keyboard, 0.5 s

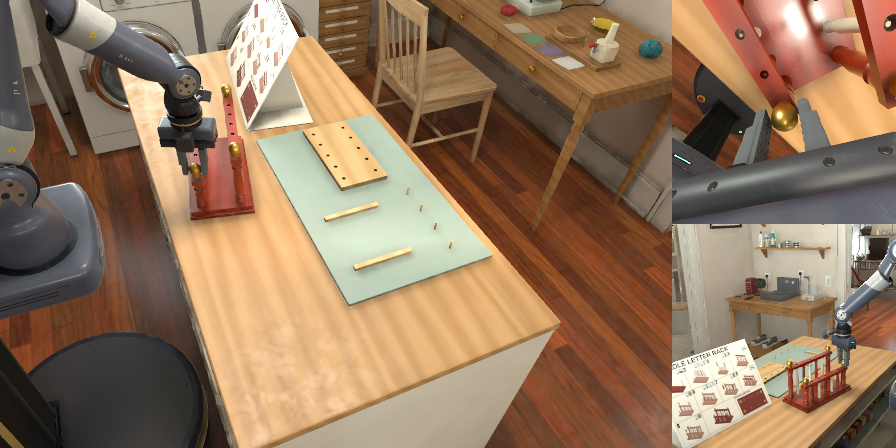R -277 756 907, 0 100 -1, 100 0 1, 31. Base. Camera 891, 3 71 70, 100 -4 0

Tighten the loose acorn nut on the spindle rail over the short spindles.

> d1 q60 j1
